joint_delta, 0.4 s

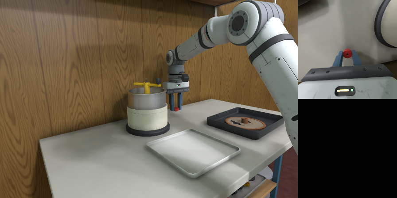R joints 24 31 77 0 73 -1, 607 -244 37, -1 0 -100, 40 92 -1, 29. Torso joints 240. Camera 136 413 262, 68 -70 -22, -72 -69 -3

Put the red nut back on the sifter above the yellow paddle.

R476468405499626422490
